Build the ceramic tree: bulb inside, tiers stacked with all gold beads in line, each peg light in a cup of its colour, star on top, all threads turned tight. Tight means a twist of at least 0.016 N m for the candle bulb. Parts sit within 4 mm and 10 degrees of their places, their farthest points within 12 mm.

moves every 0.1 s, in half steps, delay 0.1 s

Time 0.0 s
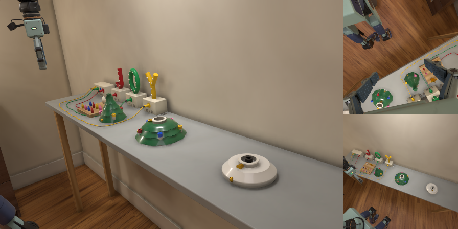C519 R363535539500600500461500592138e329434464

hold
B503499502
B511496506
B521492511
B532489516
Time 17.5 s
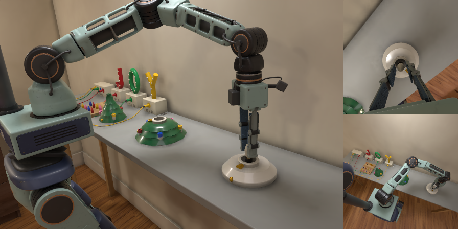C519 R544586428500600500517500401035e483491486

R500504503500458500500
R500504503500430500500
R500500500500406500500
R498500499500394500500e496482486
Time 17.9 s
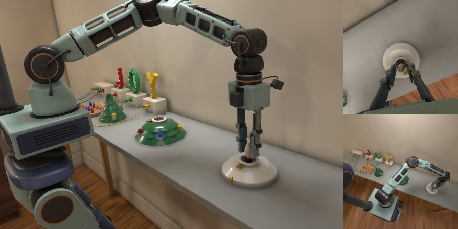C519 R544587429500600500554500416035e483489485

R500500500500390500500
R500500500500390500500
R500498500500390500500
R500500500500390500500
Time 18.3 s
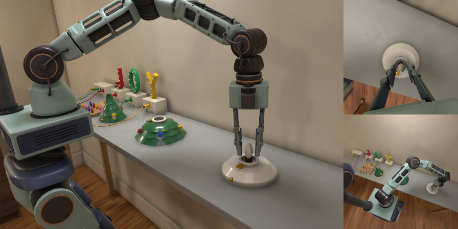C519 R544587429500600500599500484035e481484481

R500500500499392502500e497484482
R500500500500392500500
R500500500500392500500
R498500499500392500500
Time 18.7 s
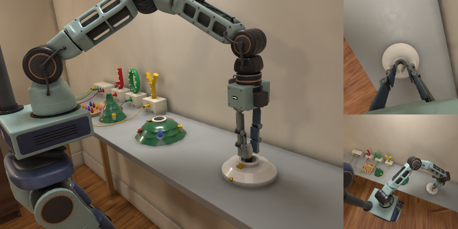C519 R544587429500600500579500562035e480479476

R500500500500392500500e494484475
R500500500500392500500
R500500500499392502500
R500500500499390502500
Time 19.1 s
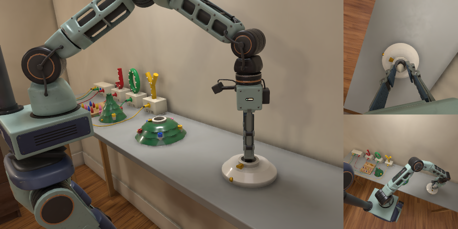C519 R544587429500600500507500600035e478475470

R500500500500392500500
R500500500502392501500e494488472
R500500500500392500500
R500500500500392500500
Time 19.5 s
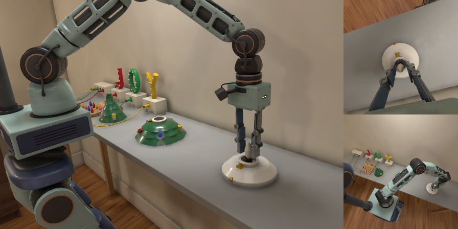C519 R544587429500600500432500573035e477472464

R498498499500392500500
R501500498500390500500
R500502500500390500500e494496472
R500500500500392500500
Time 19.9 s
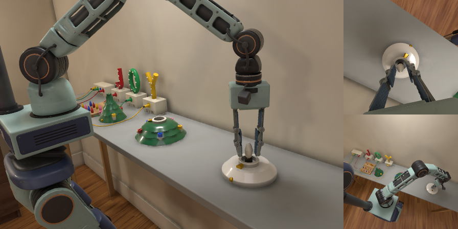C519 R544587429500600500400500499035e475469456

R499498502500392500500
R500500500500410500500
R501502498500434500500
R500500500500462500500
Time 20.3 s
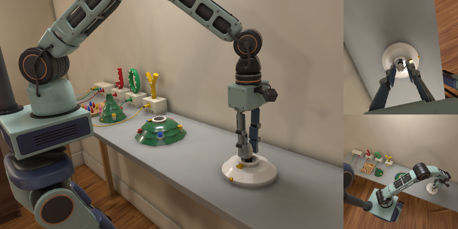C519 R544587429500600500426500433035e473468450

R500500500500486500500
R500500500
hold
R500500500500500500483
hold
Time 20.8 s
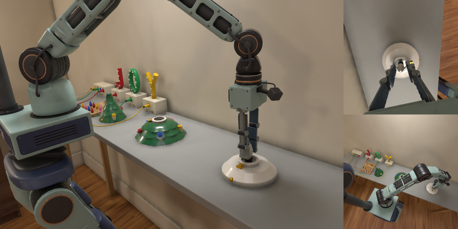C519 R544587429500600500434500425035e473468449

hold
hold
R500500500500502500500
R500500500500520500500
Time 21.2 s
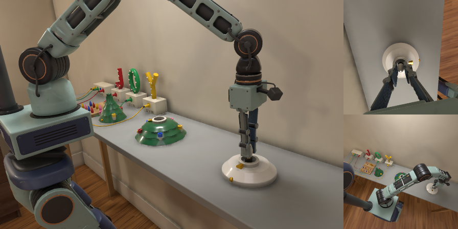C519 R544587429500600500435500424020e473468449

R500500500500542500500
R500500500500570500500
R500500500500596500500
R500500500500606500500e510506536
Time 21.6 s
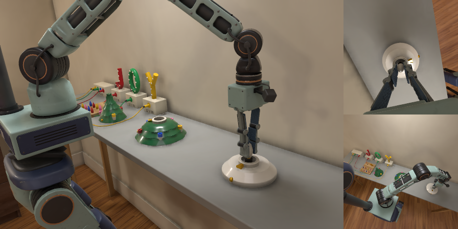C519 R544587429500600500414500448020e474468451

R500500500500608500500
R500500500500608500500
R500500500500608500500
R499500502500610500500
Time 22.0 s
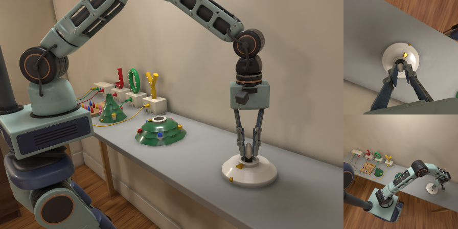C519 R544587429500600500404500527020e476470458

R499500502500610500500e508514537
R499500502500608500500
R499500502500608500500
R499500502500610500500
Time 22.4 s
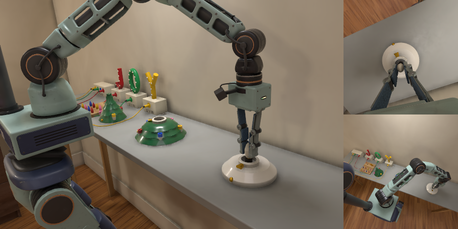C519 R544587429500600500455500589020e477473465

R499500502499608502500
R499500502499608502500e509520533
R499500502500610500500
R499500502500610500500
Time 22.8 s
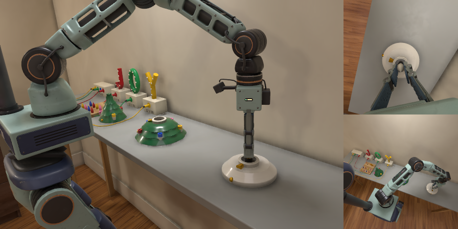C519 R544587428500600500535500594020e479476472

R499500502500608500500
R499500502500610500500e506524531
R499500502500608500500
R499500502500608500500
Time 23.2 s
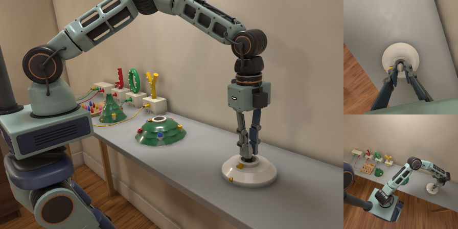C519 R544587428500600500593500536020e481481477

R499500502500610500500
R499500502500610500500
R500500503500608500500e506526525
R500500503500610500500
